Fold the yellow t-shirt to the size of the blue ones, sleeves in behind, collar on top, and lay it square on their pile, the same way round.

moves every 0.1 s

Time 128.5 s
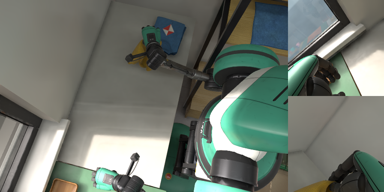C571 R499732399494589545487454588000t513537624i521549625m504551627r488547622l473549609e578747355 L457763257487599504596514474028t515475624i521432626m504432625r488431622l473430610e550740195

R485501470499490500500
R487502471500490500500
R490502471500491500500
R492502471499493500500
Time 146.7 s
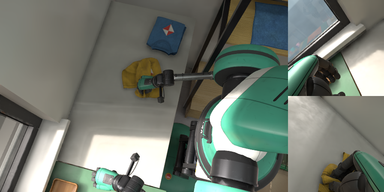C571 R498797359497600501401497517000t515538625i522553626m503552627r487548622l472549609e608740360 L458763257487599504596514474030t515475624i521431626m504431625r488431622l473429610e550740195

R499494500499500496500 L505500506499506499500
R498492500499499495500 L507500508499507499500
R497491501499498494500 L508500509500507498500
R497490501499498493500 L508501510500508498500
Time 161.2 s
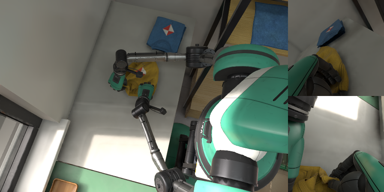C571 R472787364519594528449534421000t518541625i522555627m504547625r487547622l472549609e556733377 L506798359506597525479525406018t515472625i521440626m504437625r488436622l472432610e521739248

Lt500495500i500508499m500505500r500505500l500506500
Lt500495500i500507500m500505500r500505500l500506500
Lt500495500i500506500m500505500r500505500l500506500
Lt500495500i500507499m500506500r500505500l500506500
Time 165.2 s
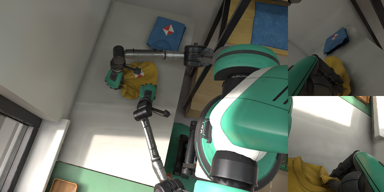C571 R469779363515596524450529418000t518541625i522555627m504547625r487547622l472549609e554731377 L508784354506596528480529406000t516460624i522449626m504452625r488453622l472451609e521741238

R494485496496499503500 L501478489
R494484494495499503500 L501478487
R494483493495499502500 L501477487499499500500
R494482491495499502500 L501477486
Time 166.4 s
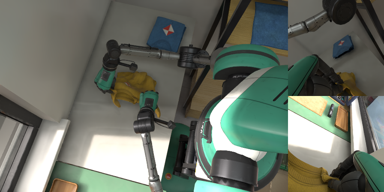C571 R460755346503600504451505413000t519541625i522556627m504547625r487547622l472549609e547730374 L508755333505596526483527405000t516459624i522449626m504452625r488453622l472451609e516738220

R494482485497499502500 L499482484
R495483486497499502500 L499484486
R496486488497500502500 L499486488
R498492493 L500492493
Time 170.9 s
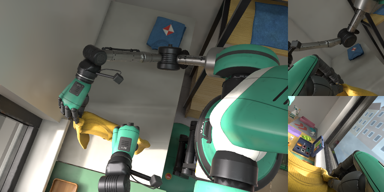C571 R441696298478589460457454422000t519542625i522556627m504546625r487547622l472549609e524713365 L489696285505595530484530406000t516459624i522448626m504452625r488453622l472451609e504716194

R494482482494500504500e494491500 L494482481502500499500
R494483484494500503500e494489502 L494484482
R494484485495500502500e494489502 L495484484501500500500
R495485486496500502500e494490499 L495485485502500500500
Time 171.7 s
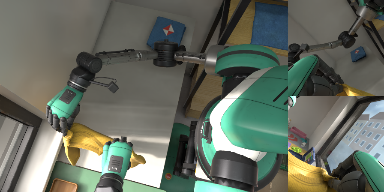C571 R437685287472582450460443428000t519542624i522557627m504546625r487547622l472549609e519705365 L485686273505594533484534407000t516459624i522448626m504452625r488453622l472451609e504712190

hold
L500500501
hold
hold
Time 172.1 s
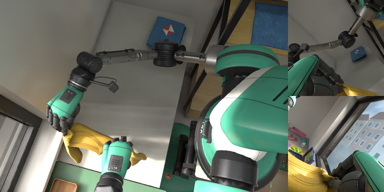C571 R437685287472582450460443428000t519542624i522557627m504546625r487547622l472549609e519705365 L485686274505594533484534407000t516459624i522448626m504452625r488453622l472451609e504712190

hold
hold
hold
hold
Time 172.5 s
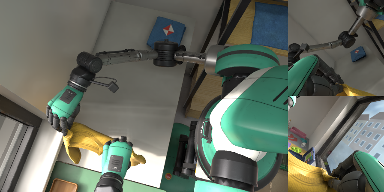C571 R437685287472582450460443428000t519542624i522557627m504546625r487547622l472549609e519705365 L485686274505594533484534407000t516459624i522448626m504452625r488453622l472451609e504712190

hold
hold
hold
hold
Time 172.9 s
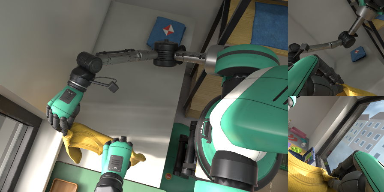C571 R437685287472582450460443428000t519542624i522557627m504546625r487547622l472549609e519705365 L485686274505594533484534407000t516459624i522448626m504452625r488453622l472451609e504712190

hold
hold
hold
hold
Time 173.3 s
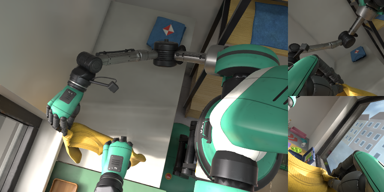C571 R437685287472582450460443428000t519542624i522557627m504546625r487547622l472549609e519705365 L485686274505594533484534407000t516459624i522448626m504452625r488453622l472451609e504712190

hold
hold
hold
hold
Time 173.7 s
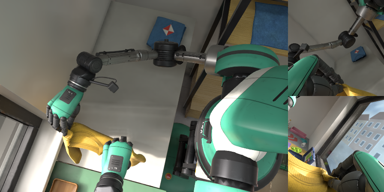C571 R437685287472582450460443428000t519542624i522557627m504546625r487547622l472549609e519705365 L485686274505594533484534407000t516459624i522448626m504452625r488453622l472451609e504712190

hold
hold
hold
R501506500 L502506500
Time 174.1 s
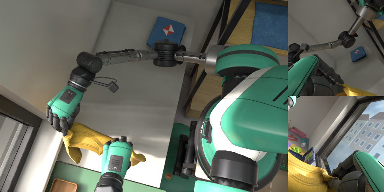C571 R437686287472582450460443428000t519542624i522557627m504546625r487547622l472549609e519705365 L485686274505594533484534407000t516459624i522448626m504452625r488453622l472451609e504712190

R502512500 L503512500
R503516500501500500500 L504515500
R504517500 L504516500
R504518500501500499500 L505518500
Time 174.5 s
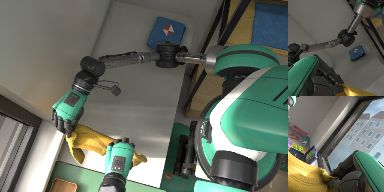C571 R439693287473582451460443428000t519542624i522557627m504546625r487547622l472549609e521709366 L486693274506594533484534407000t516459624i522448626m504452625r488453622l472451609e508716188

R504518500501500499500 L505519500
R505519500 L505519500
R505520500501500500500 L505520500
R505520501502500500500 L506521500
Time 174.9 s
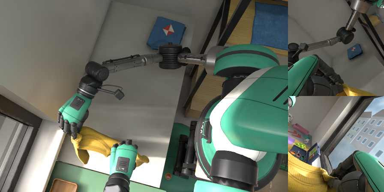C571 R441702287473583452459445427000t519542624i522557627m504546625r487547622l472549609e525713367 L488702274506594533484534407000t516459624i522448626m504452625r488453622l472451609e515720186

R506521501502499499500 L507520501
R506522503 L507521503
R506522506501500499500 L507522506499500500500
R506522510502500499500 L506522510498500500500
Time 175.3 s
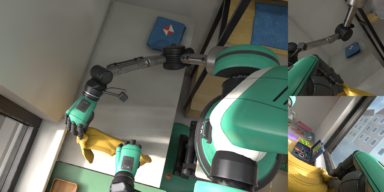C571 R444711289475585453459447426000t519542624i522557627m504546625r487547622l472549609e529718369 L491712276506594532484533407000t516459624i522448626m504452625r488453622l472451609e521724185

R506522513 L507522513
R506523516502499500500 L507523517498500500500
R506523520502499499500 L507523520498500500500
R507523522502499499500 L507523523498500501500
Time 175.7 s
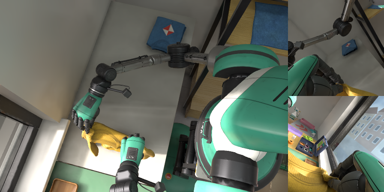C571 R446722296476586456459450424000t519542624i522557627m504546625r487547622l472549609e535721372 L494722283506595530484530406000t516459624i522448626m504452625r488453622l472451609e523726187

R507523525502500499500 L507523525
R507523528502500499500 L508523528499500500500
R506524530502499499500 L508523530498500500500e498513520
R506524531 L507523531498500501500e497514523
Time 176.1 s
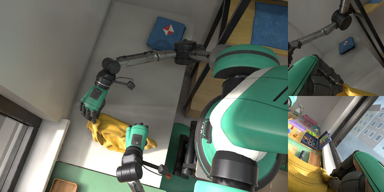C571 R450732308478588458459452422000t519542624i522557627m504546625r487547622l472549609e542724377 L497732295505596527483527405000t516459624i522448626m504452625r488453622l472451609e523731194

R506524533502499499500 L507523532498500501500
R507524533 L508524533
R507523533502500499500 L508524533499500500500
R507524533502500499500e514498511 L508524533498500500500
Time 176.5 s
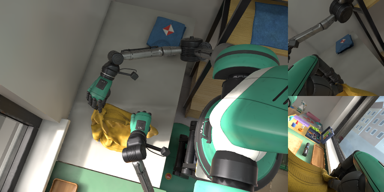C571 R453743322479589460459455421000t519542624i522557627m504546625r487547622l472549609e549726382 L500743309505597524483525405000t516459624i522448626m504452625r488453622l472451609e521736204

R507523532502499499500 L508523532498499501500
R506523530502499499500 L508524531
R507524529502500499500 L507524529499500501500
R506524528502500499500 L507524527498500500500
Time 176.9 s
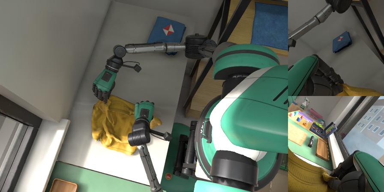C571 R456753335481591462459458419000t519542624i522557627m504546625r487547622l472549609e555725385 L504754322504598522483522404000t516459624i522448626m504452625r488453622l472451609e522740214

R506524526502499499500 L507524527498500500500
R507523525 L508523527498500501500
R507522526501500500500 L508523526
R507522526502500500500 L507523526499500501500
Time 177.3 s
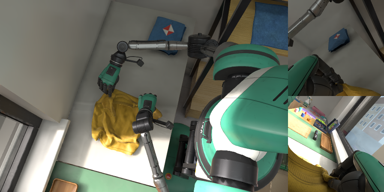C571 R459764347482591463459459418000t519542624i522557627m504546625r487547622l472549609e558726386 L507764334504598519483519403000t516459624i522448626m504452625r488453622l472451609e523742223

R506522525502499499500 L507522526498500500500
R506522524 L507522525498500500500
R505521524501499500500 L507522525498499501500
R506520524502500500500 L506521524
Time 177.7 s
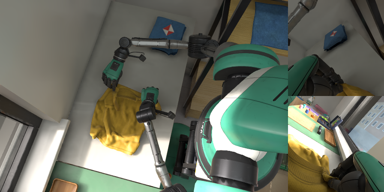C571 R462774357483592465460461417000t519542624i522557627m504546625r487547622l472549609e558726386 L510774344503599516483516403000t516459624i522448626m504452625r488453622l472451609e524743233

R506519523502500499500 L506520524499500501500
R506519522 L507519523499500500500
R505518522502499500500 L506518522498500500500
R505518521 L506518522
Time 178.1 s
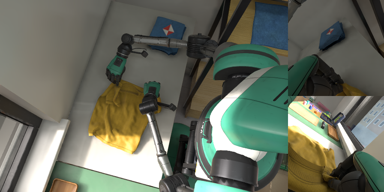C571 R465782367484593467460463416000t519542624i522557627m504546625r487547622l472549609e557726385 L512782354503599513483514402000t516459624i522448626m504452625r488453622l472451609e526742242

R505517520 L506517522499500501500
R505516519501500499500 L505516520499500501500e494494518
R504515518 L505515519499500501500e488491517
R503514517 L504515518e489490517
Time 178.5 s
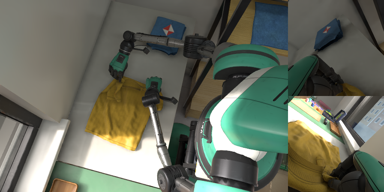C571 R467789376485593467460464416000t519542624i522557627m504546625r487547622l472549609e553725385 L515790363502599512482512402000t516459624i522448626m504452625r488453622l472451609e524740251

R504513516502499500500 L504514517499500500500e491489518
R504512515 L504513516e492489518
R503511514 L503511514499499500500e493490516
R502507508 L502506508e496494509
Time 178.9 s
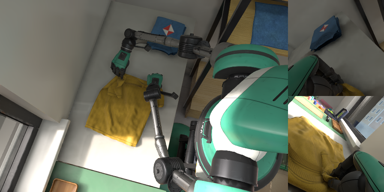C571 R468794382485594468461465415000t519542624i522557627m504546625r487547622l472549609e547723383 L516795369502599510483510402000t516459624i522448626m504452625r488453622l472451609e521735259

hold
hold
hold
hold
hold
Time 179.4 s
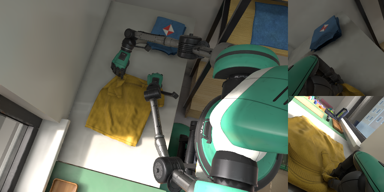C571 R468794382485594469461465415000t519542624i522557627m504546625r487547622l472549609e546722383 L516795369502599510483511402000t516459624i522448626m504452625r488453622l472451609e520735259

hold
hold
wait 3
R501499502500501500500 L501500504498500500500
R502499504500502500500 L502500508497500500500e498492512
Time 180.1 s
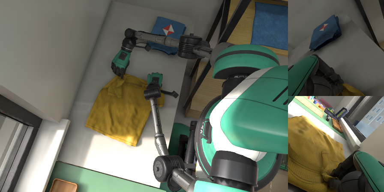C571 R469794383485594469460465415000t519542624i522557627m504546625r487547622l472549609e547723383 L517795370502600509483509402000t516459624i522448626m504452625r488453622l472451609e520734260

R503499506500502500500 L502499507e497493510
R503499506500502500500 L500500504499499501500
hold
L500499500500500500500
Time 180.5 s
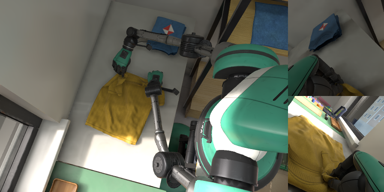C571 R470794385485594469458465416000t519542624i522557627m504546625r487547622l472549609e549723384 L517795372501600507484507402000t516459624i522448626m504452625r488453622l472451609e520732263

L500499499
hold
Lt506457473i495529484
Lt504469483i497519491m501504496r499494500l499495501
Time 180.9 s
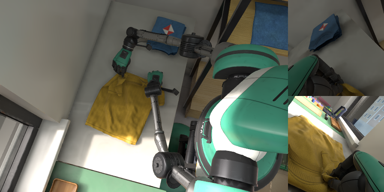C571 R470794384485594469458465416000t519542624i522557627m504546625r487547622l472549609e549723384 L517795372501600507483507402000t516459624i522448626m504452625r488453622l472451609e520732263

L500501499t501496497i499498499m500489500r499487500l499486501e496498500
Lt500516500i499484500m500485500r499479500l500480501e493496499
Lt500520501i499485499m500480501r500485500
L500500499t500520502i500484499m500485501r501490500l501493499e495497500
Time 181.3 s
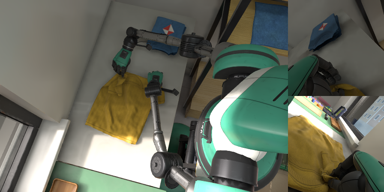C571 R470794384485594469458465416000t519542624i522557627m504546625r487547622l472549609e549723384 L517795372501600507483507402026t515473624i521433626m504433625r487433622l472431610e518731263

R501500500 L500501499500499500500t500508500i500493499m500493500r501495500l501495499e494496500
Lt500501500i500498500m500499500e495497500
L500501500
Le495497501
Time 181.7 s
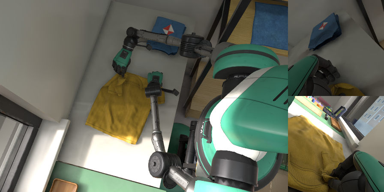C571 R470794384485594469458465416000t519542624i522557627m504546625r487547622l472549609e549723384 L517796371501600507484507401033t515477624i521429625m504429625r487429622l473428609e516730263

L500500499
hold
hold
hold
L499489500e490493499
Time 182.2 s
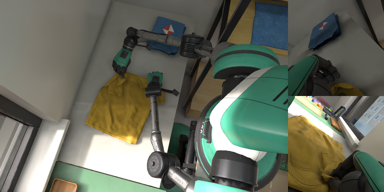C571 R470794384485594469458465416000t519542624i522557627m504546625r487547622l472549609e549723384 L517796371501600507484507402033t515477624i521429625m504429625r487429622l473427609e515729263

L499479500e482488497
L500475499e484490496
L500476498
L499481497499497499500
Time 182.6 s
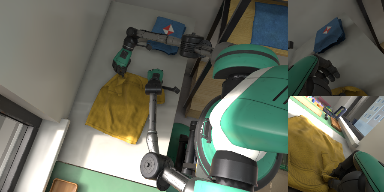C571 R470794384485594469458465416000t519542624i522557627m504546625r487547622l472549609e549723384 L516786371501600507484507401033t515477624i521429625m504429625r487429622l473427609e508726261

L498486495498494499500
L494488490497491500500
L490489485497490500500e489497487
L486490479497489499500e487496481
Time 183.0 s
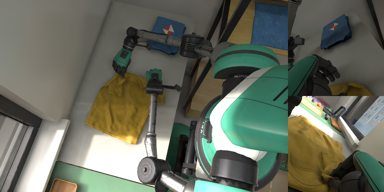C571 R470794385485594469458465416000t519542624i522557627m504546625r487547622l472549609e549723384 L514781367501600504497504400033t515477624i521429625m504429625r487429622l473427609e505725257

L481490473496489499500
L477491468496488500500
L474492465496488500500
L471493463496488499500
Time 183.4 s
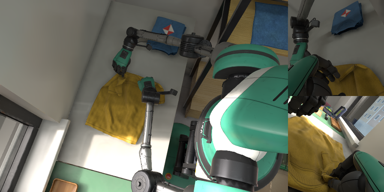C571 R470794384485594469458465416000t519542624i522557627m504546625r487547622l472549609e549723384 L504777353501600499515499401033t515477624i521429625m504429625r487429622l473427609e501725245

L469494463496487499500
L467496465496487499500
L466497468496487499500
L467498474497487500500
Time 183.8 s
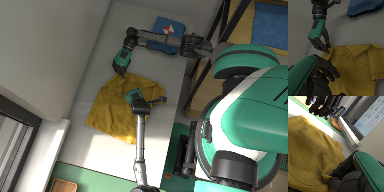C571 R470794384485594469458465416000t519542624i522557627m504546625r487547622l472549609e549723384 L490775338503600495534494406033t515477624i521429625m504429625r487429622l473427609e498724232

L468499480497487500500e495495489
L468501484498486501500e496495492
L466503486500485501500
L465503488501486501500
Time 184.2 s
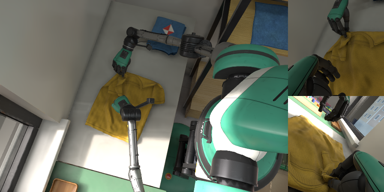C571 R470794385485594469458465416000t519542624i522557627m504546625r487547622l472549609e549723384 L475775330504600494554493416033t515477624i521429625m504429625r487429622l473427609e496722228

L464505488501486502500
L464507488501486502500
L465508489501487502500
L465508490502487502500
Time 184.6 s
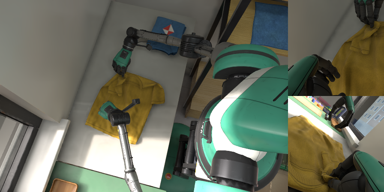C571 R470794384485594469458465416000t519542624i522557627m504546625r487547622l472549609e549723384 L459778326503600496570495429033t515477624i521429625m504429625r487429622l473427609e497723227

L466509491502487502500
L468510493501487502500
L470510494501487502500
L472510495501488502500e498498511
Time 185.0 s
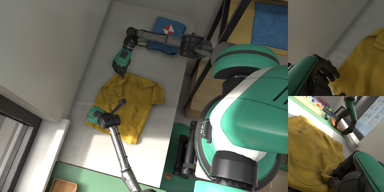C571 R470794384485594469458465416000t519542624i522557627m504546625r487547622l472549609e549723384 L445782322502600499583498444033t515477624i521429625m504429625r487429622l473427609e497723231

L475511496501489501500
L478512497501490501500
L481513499501492502500e498497514
L482516499500494502500
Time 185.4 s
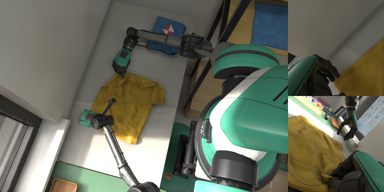C571 R470794384485594469458465416000t519542624i522557627m504546625r487547622l472549609e549723384 L434788321500600500590500457033t515477624i521429625m504429625r487429622l473427609e496722237

L483518500500494502500
L487520501501495501500
L489518501500496501500
L494511500
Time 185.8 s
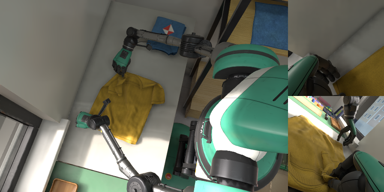C571 R470794385485594469458466416000t519542624i522557627m504546625r487547622l472549609e549723384 L428796322499600500593501464033t515477624i521429625m504429625r487429622l473427609e498721246

hold
hold
hold
hold
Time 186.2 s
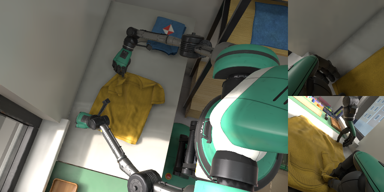C571 R470794384485594469458465416000t519542624i522557627m504546625r487547622l472549609e549723384 L427797322499600500593501464033t515477624i521429625m504429625r487429622l473427609e498721246

hold
L500500500
L500501500
L500502500
L500503500
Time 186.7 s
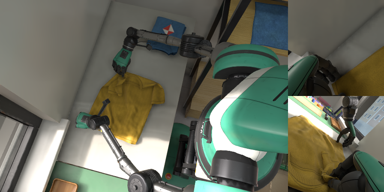C571 R470794384485594469458465416000t519542625i522557627m504546625r487547622l472549609e549723384 L427798322499600500593501464033t515477624i521429625m504429625r487429622l473427609e498722247

L500503500
L500502500
L500502500
L500503500
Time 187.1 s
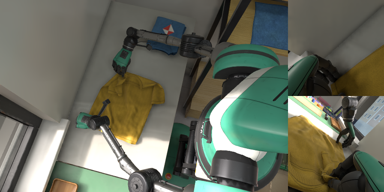C571 R470794384485594469458465416000t519542625i522557627m504546625r487547622l472549609e549723384 L427799322499600500593501464033t515477624i521429625m504429625r487429622l473427609e498722248

L500503500
L500502500
L500503499
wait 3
Lt500495500i500505500m500505500r500506500l500505500
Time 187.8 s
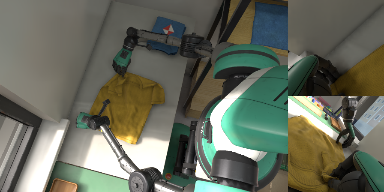C571 R470794384485594469458465416000t519542625i522557627m504546625r487547622l472549609e549723384 L427799322499600500593501464033t515477624i521429625m504429625r487429622l473427609e499722248

hold
Li500505500m500505500r500506500l500505500
Lt501495500i500505500m500505500r500506500l500505500
Li500505500m500505500r500506500l500505500
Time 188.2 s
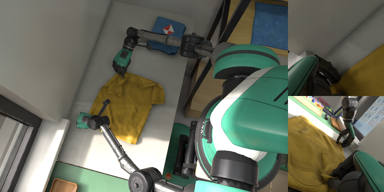C571 R470794384485594469458465416000t519542625i522557627m504546625r487547622l472549609e549723384 L427799322499600500593501464023t514473624i521436626m504436625r487437622l472434609e499722248

Lt501495500i500505500m500505500r500506500l500505500
Lt500495500i500506500m500505500r500506500l500505500
Lt500495500i500506500m500505500r500506500l500505500
L500502499t500494500i500506500m500505500r500506499l500506500
